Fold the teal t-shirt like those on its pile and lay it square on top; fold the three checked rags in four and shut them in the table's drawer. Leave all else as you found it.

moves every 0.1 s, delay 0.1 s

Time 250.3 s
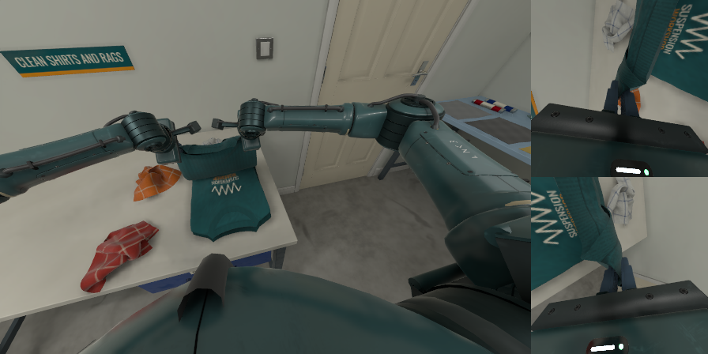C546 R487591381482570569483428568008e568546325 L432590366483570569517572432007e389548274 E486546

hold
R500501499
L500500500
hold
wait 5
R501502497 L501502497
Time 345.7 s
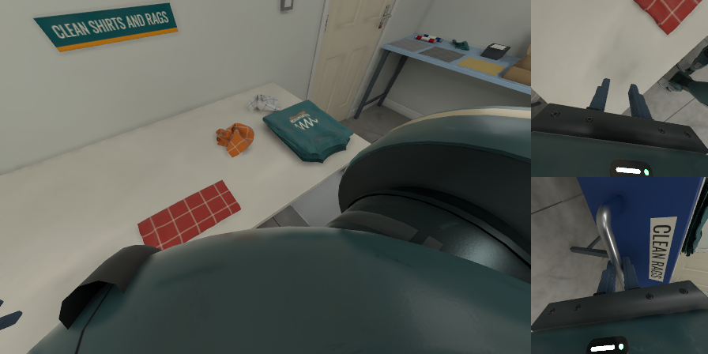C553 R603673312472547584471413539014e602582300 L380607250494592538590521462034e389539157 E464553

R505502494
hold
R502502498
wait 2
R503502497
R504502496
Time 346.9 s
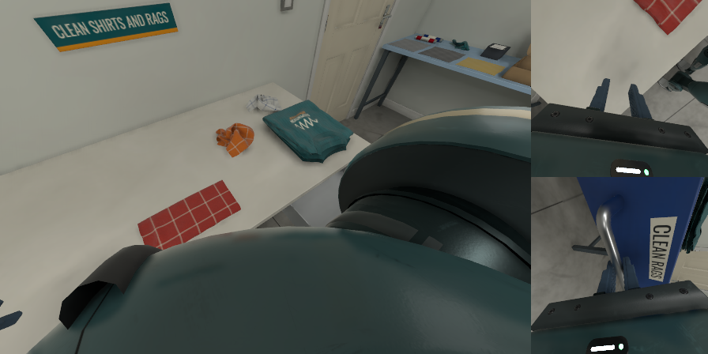C553 R606673308472547584471413539014e603583297 L380607250494592538590521462034e389539157 E464553

R505502494
R505502494
R505502494
R505502494
R505502494
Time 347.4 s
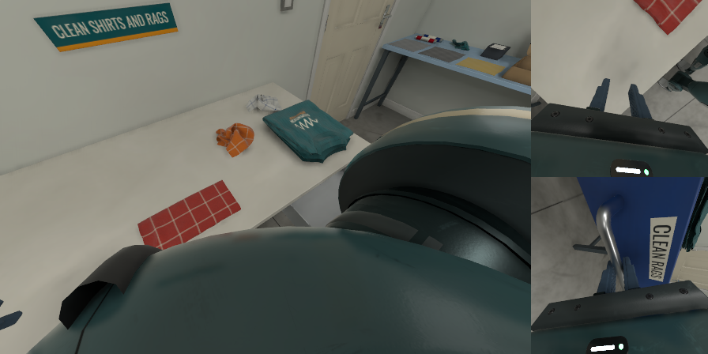C553 R607673305472547584471413539014e603584295 L380607250494592538590521462034e389539157 E464553

R505502494
R505502494
R506502493
R506502493
R505502494
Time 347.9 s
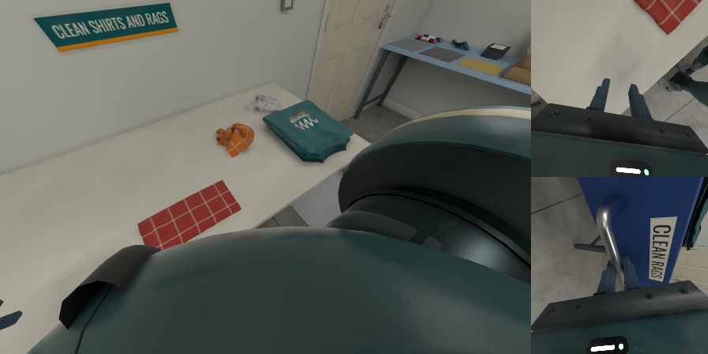C553 R609673302472547584471413539014e603585293 L380607250494592538590521462034e389539157 E464553

R505502495
R505502494
R505502494
R505502494
R505502494
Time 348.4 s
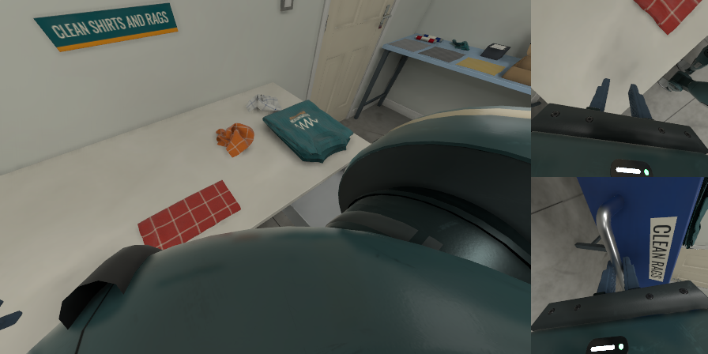C553 R611673300472547584471413539014e603586291 L380607250494592538590521462034e389539157 E464553

R505502494
R505502494
R504502495
R503502497
hold
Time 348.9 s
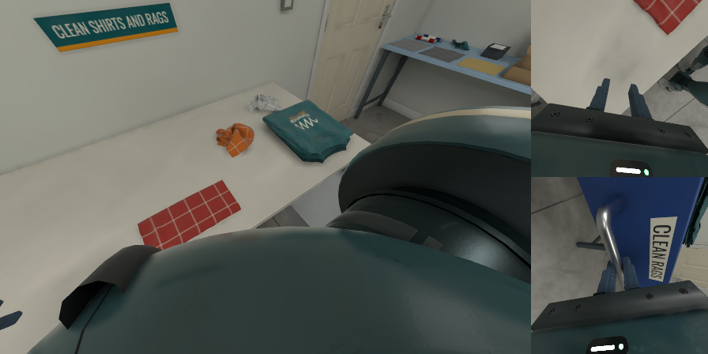C553 R613673298472547584471413540014e604587289 L380607250494592538590521462034e389539157 E464553

hold
R500500500500500500500
hold
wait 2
R500500500500500500516
hold
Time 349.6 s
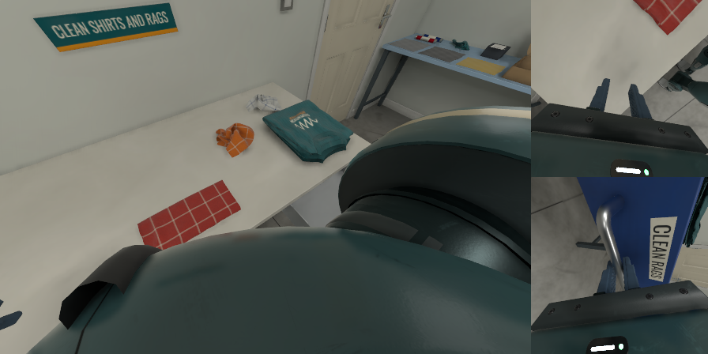C553 R612673298472547584471413539014e604587289 L380607250494592538590521462034e389539157 E464553

hold
hold
hold
hold
R504498492499501500500
R507494484499501500505
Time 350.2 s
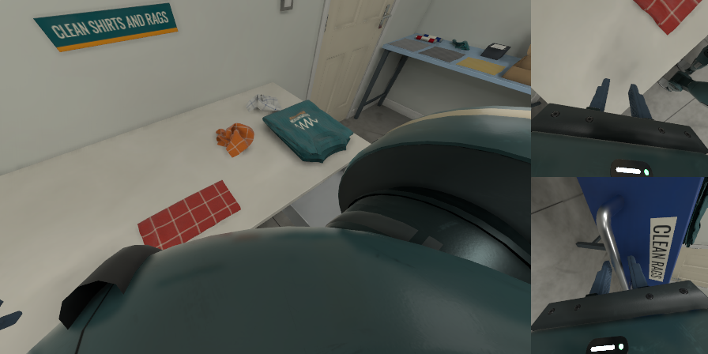C553 R612673298472547584471413540030e603587289 L380607250494592538590521462034e389539157 E464553

R507487481499501500500
R505480485498502501504
R502471493495506502500
R499464500492509503500
R497461506491511504500
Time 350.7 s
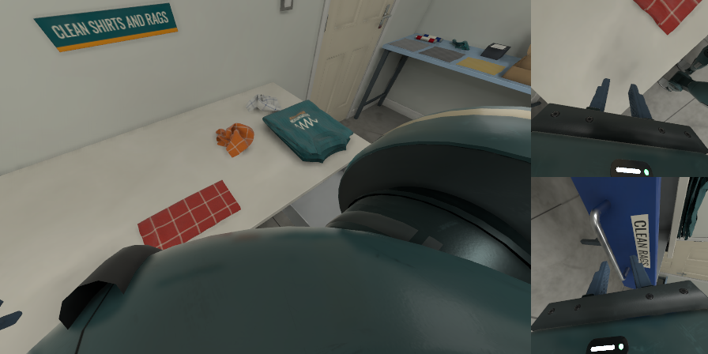C553 R615662290477552582475415547037e607581290 L380607250494592538590521462034e389539157 E464553

R496463508491511504505
R495469509491511505500
R494474509490511505500
R492477510490511505500
R490479511490511504503
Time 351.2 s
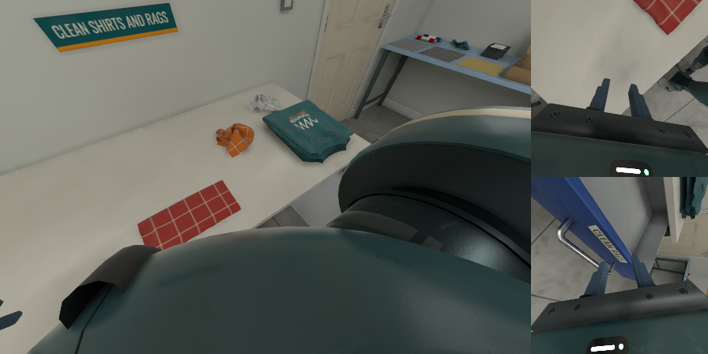C553 R612645295490565575493424565042e611558305 L380607250494592538590521462034e389539157 E464553

R489481512491511504500
R488482514491511504500
R486484515490511505500
R485486516490511505504
R485490516491511504500
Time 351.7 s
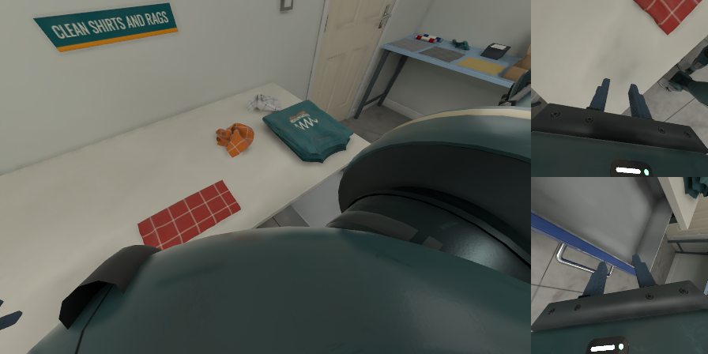C553 R606636302499577563514437577049e610536312 L380607250494592538590521462034e389539157 E464553

R485493516492510503500
R487496513493507503500
R490498510495505503500e498482495
R494499505e500490496
hold
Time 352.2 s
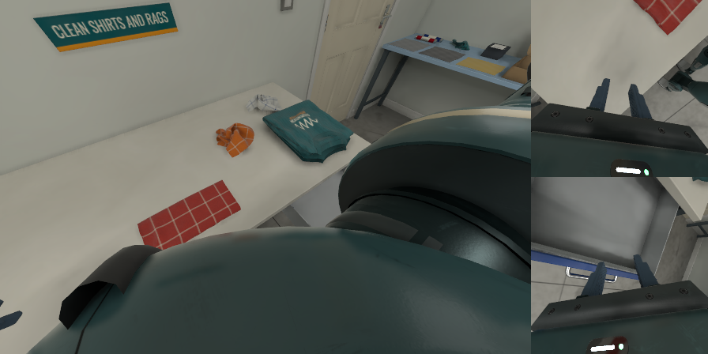C553 R600633309503584553529448580049e607520312 L380607250494592538590521462034e389539157 E464553

hold
R501500501500500500500
hold
hold
R494501507499501500500
R487502516
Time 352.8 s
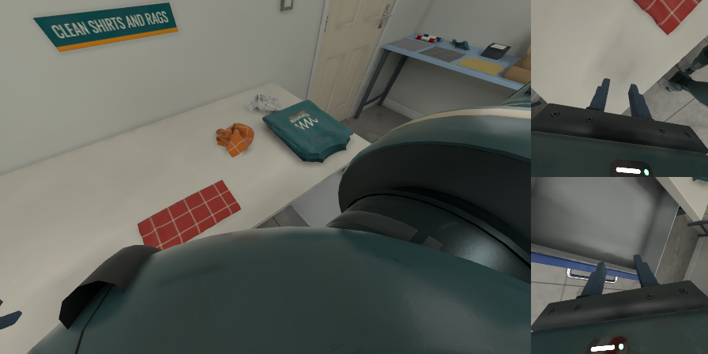C553 R599632309503585553529448581049e606519312 L380607250494592538590521462034e389539157 E464553

R480502524498502501500
R474503529497503501503
R469503532497503501500
R466502533497503502500
R464502532496504502500
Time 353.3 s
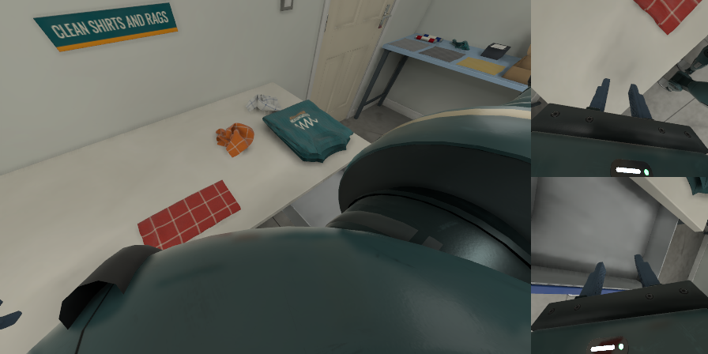C553 R590634320505586550532451581052e606516311 L380607250494592538590521462034e389539157 E464553

R463501529496504502500
R463501527497503501500
R462501525498503501500
R460500524498503501500
R457499524498502501503
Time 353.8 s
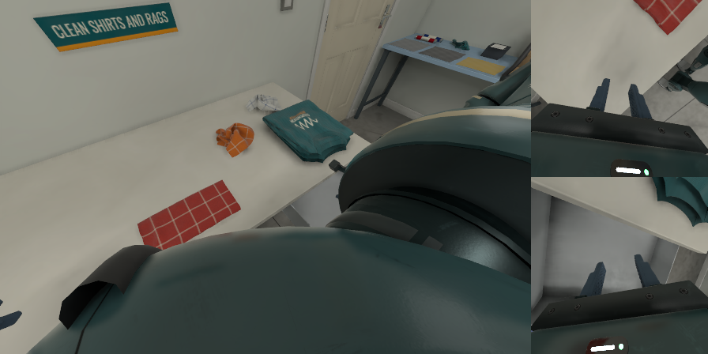C553 R571635336505589545538457582052e606522314 L380607250494592538590521462034e389539157 E464553

R454499523498501501500
R451499522498502501500
R450499520
R449498518499501500500
R449498515499502500500
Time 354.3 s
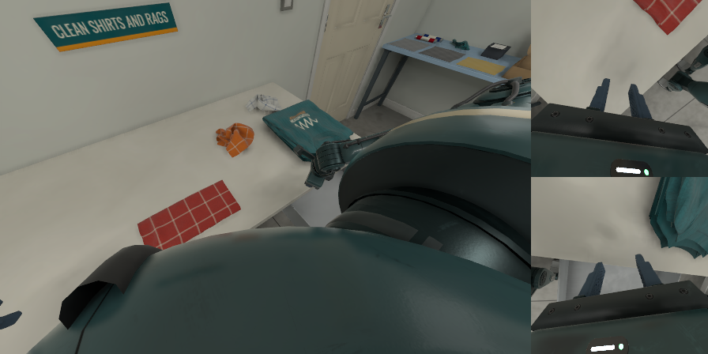C553 R544634350505591541543461581055e606549316 L380607250494592538590521462034e389539157 E464553

R448498512499502501503
R450499507499502501500
R452499502499502501500
R454498496499502501500
R456498490498502501500
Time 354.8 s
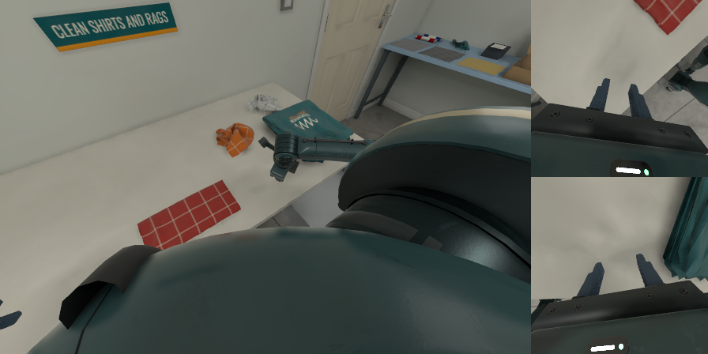C553 R517634355506592538546463581058e587579320 L380607250494592538590521462034e389539157 E464553

R458499485495506502500
R459499481492510503503
R458499478490511504500
R457499478490512504503
R456499477490512504500
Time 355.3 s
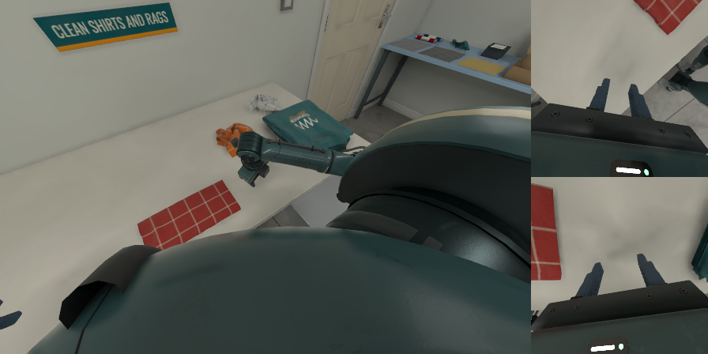C553 R494633347506596527558474577061e564592322 L380607250494592538590521462034e389539157 E464553

R455499477490512504500
R454499477490512504500
R455499477490511504500
R456500477492509504500
R457502477495506503500
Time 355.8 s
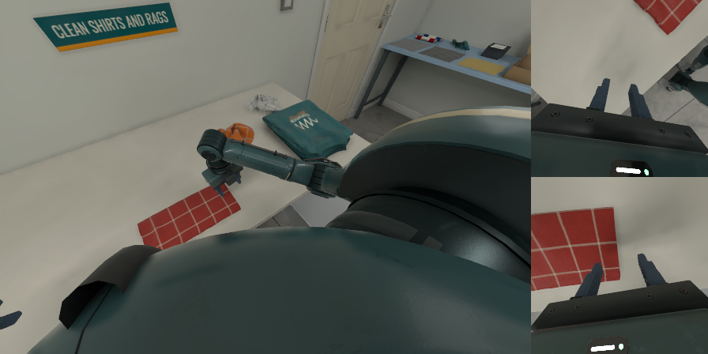C553 R473633336504599510574491567062e539598318 L380607250494592538590521462034e389539157 E464553

R457504476497504502500
R459506475497503501500
R462508475498503501500
R466509476498502501500
R473508480498502501500
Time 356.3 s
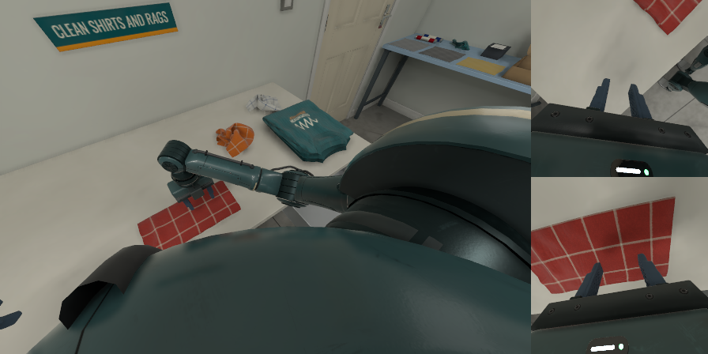C553 R448635322501600501581499559062e520598311 L380607250494592538590521462034e389539157 E464553

R480506486
R489503492
R496501497500500501500e499498501
hold
hold
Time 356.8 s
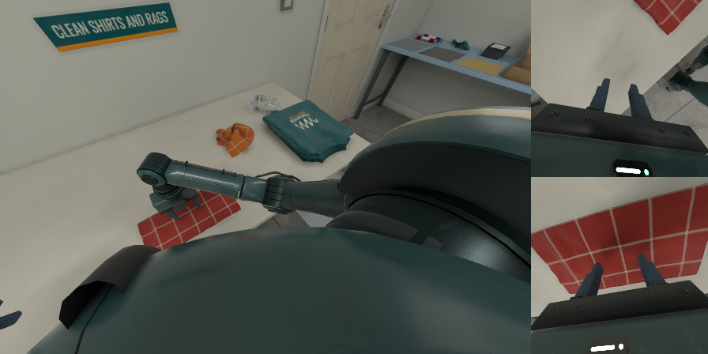C553 R439638316500600499582501557062e512597307 L380607250494592538590521462034e389539157 E464553

E503500
E519494
E548484
E579473
E597467
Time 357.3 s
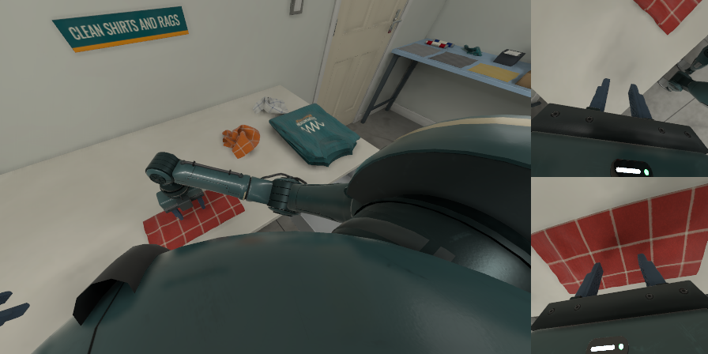C552 R445639320499600499586501552062e518597307 L381608258497592538587521456034e384540164 E468551

E593469
E567477
hold
hold
hold
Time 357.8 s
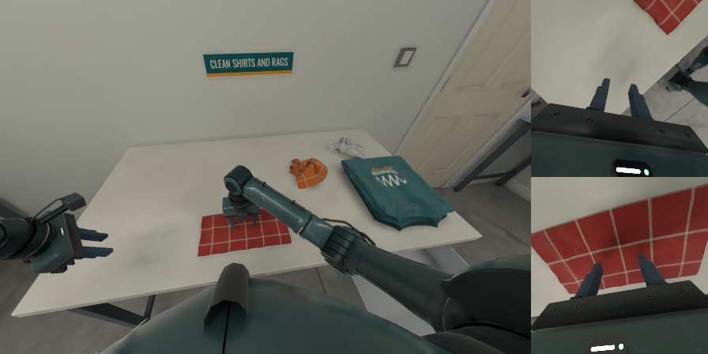C544 R486641334499600499599501513062e547600292 L403610303512592536563521425034e368542216 E492543

hold
hold
hold
R501506500
R502512499
R502514498
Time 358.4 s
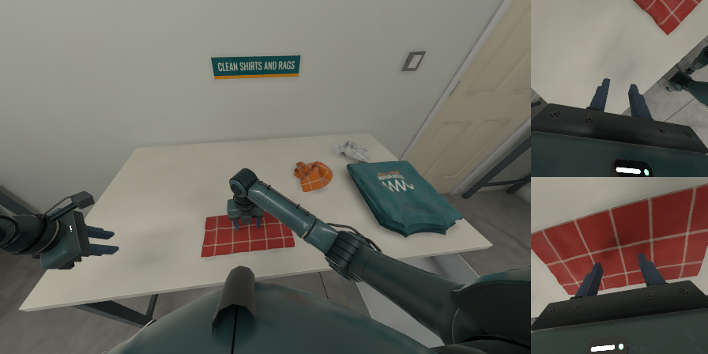C543 R488643334499600499599501511062e548601291 L404611305513592536561521424034e367543218 E493543

R502513499
R501508499
hold
R500500500
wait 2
R500502500
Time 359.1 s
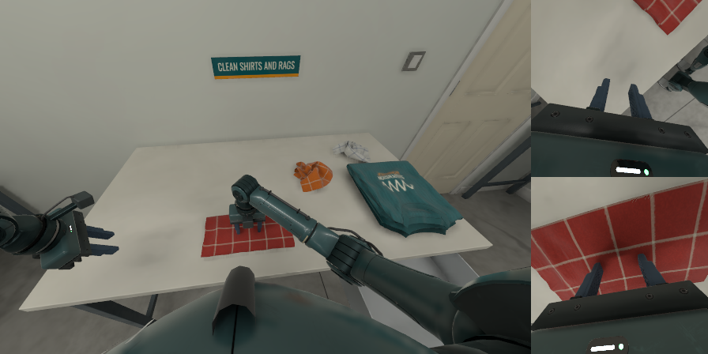C543 R488648333499600499599501511062e549602290 L404611305513592536561521424034e367543218 E493543

R500503500
R500504500
R500505500
hold
hold
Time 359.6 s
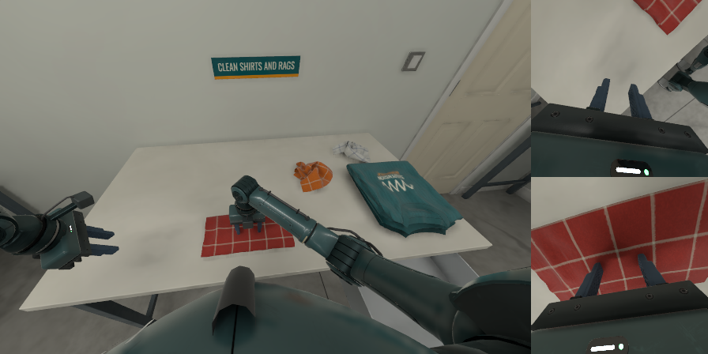C543 R488648334499600500599501511062e549602290 L404611305513592536561521424034e367543218 E493543

R500504500
hold
hold
R500504500500500501494
hold
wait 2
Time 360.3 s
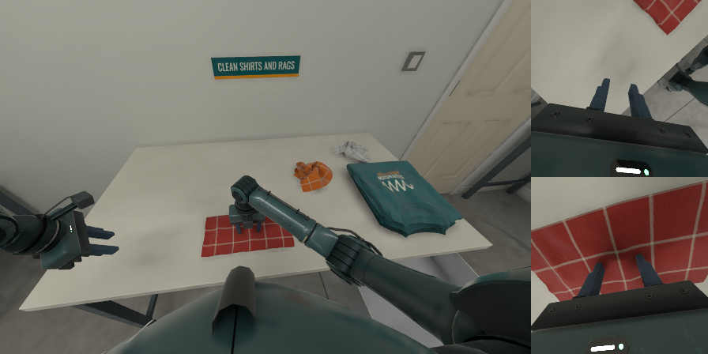C543 R488648334500600500599500511057e549602290 L404611305513592536561521424034e367543218 E493543

R499504499499500501493
hold
hold
hold
R500504499500500501494
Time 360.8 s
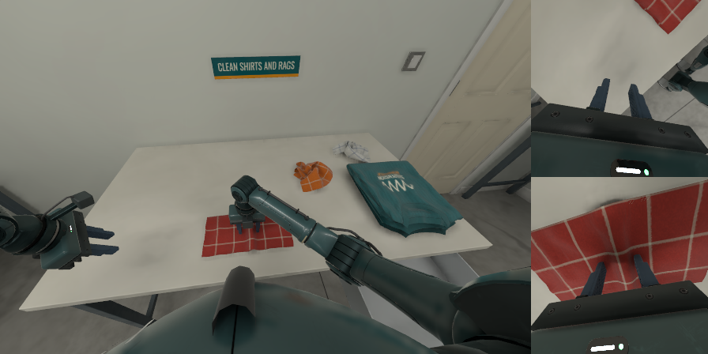C543 R488648334500600500599500511050e548602290 L404611305513592536561521424034e367543218 E493543

hold
hold
hold
R499504499499500501493
hold
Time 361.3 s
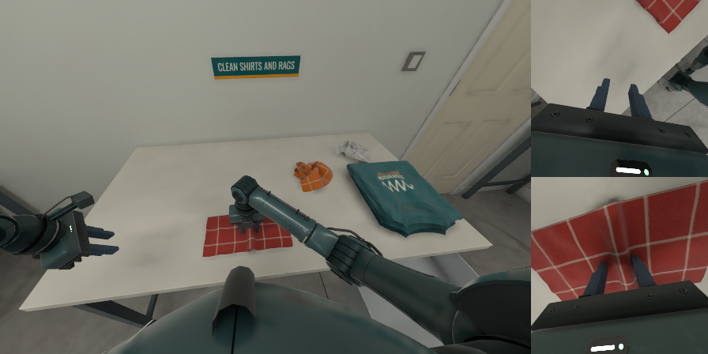C543 R488648334500600500599500511044e549602290 L404611305513592536561521424034e367543218 E493543

hold
hold
R500504499499500501493
hold
hold
R500505499
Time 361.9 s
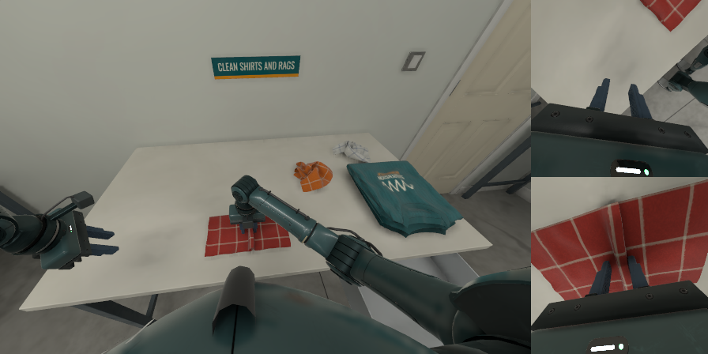C543 R488648334499600500599501511031e549602290 L404611305513592536561521424034e367543218 E493543

R500505499500500501494
R500504499
hold
hold
R499504499499500500493
hold
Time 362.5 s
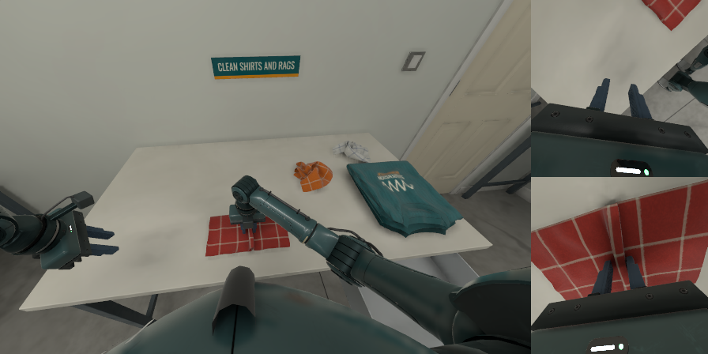C543 R489648334499600500599501511025e549602290 L404611305513592536561521424034e367543218 E493543

hold
hold
R500504499500500501493
hold
R500505499499500501493
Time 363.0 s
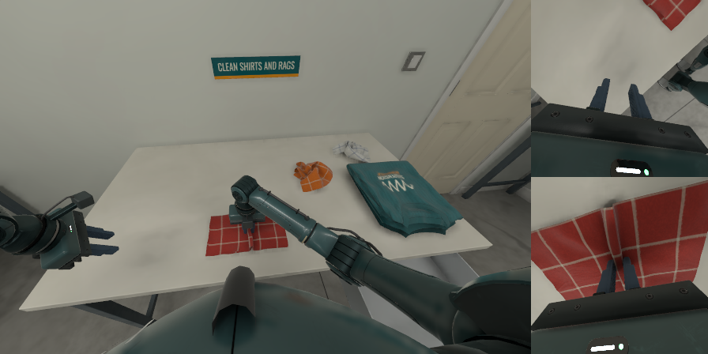C543 R488648334500600500599500511015e549602290 L404611305513592536561521424034e367543218 E493543

R499505499499500500493
R499504499499500500495
R499504499500500500495
R500504499500500501495
hold
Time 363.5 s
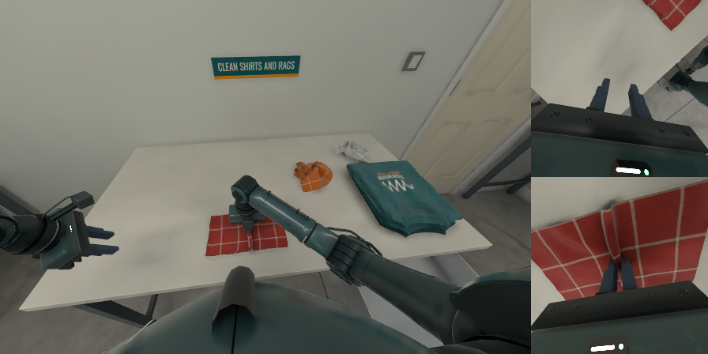C543 R488648334500600500599500511010e549602290 L404611305513592536561521424034e367543218 E493543

hold
hold
R500499499
R500494499499499500500
R500486500
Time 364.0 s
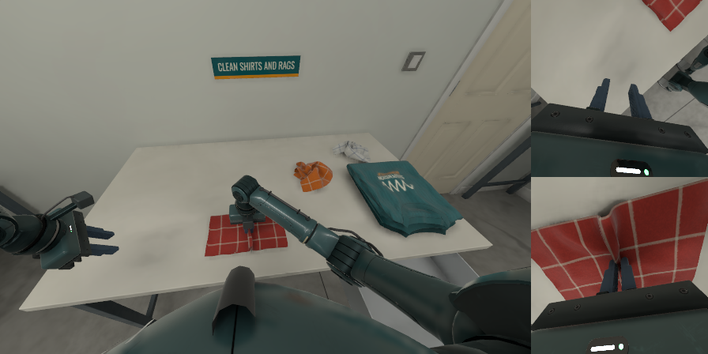C543 R488648334499600500599501511008e549602290 L404611305513592536561521424034e367543218 E493543

R500480500
R500476500
R500474500500500499500
R499473500
R499474500
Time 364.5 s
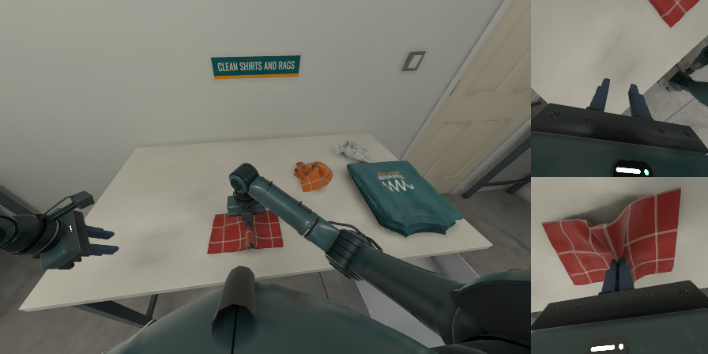C543 R488636333500600500599500512003e548600292 L404611305513592536561521424034e367543218 E493543

R500475500e501489511
R501475501500499499500e504485515
R502475501500499497500e504483517
R503476500500500495500e503480518
R506476500500500494500e508473523
